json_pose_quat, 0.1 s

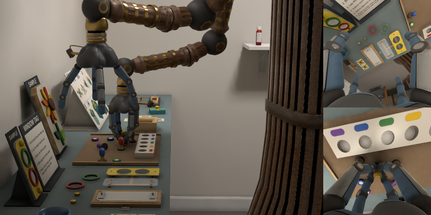R 522 -295 841, 2 2 -100, 93 37 2, 8, tips 0 -13 179, 14 0 179, 0 14 179, -14 0 179. L 658 164 1078, 0 0 -100, 0 -100 0, 195, tips 0 110 179, 110 0 179, 0 -110 179, -110 0 179. Base. Camera 778 1675 1365, -20 -96 -20, -98 21 0
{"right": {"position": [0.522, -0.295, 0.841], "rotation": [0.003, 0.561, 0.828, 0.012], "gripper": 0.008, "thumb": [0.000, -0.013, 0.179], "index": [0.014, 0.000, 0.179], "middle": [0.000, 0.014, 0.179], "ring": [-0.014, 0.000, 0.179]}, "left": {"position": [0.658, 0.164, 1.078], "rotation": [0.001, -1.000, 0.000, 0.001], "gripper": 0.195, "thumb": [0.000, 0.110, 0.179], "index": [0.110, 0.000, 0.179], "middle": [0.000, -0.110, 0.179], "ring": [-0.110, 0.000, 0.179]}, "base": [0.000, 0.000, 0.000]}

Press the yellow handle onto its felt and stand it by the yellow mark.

{"right": {"position": [0.520, -0.291, 0.858], "rotation": [0.002, 0.558, 0.830, 0.012], "gripper": 0.000, "thumb": [0.000, -0.001, 0.172], "index": [-0.005, 0.000, 0.168], "middle": [0.000, -0.005, 0.168], "ring": [0.004, 0.000, 0.168]}, "left": {"position": [0.658, 0.163, 1.078]}}
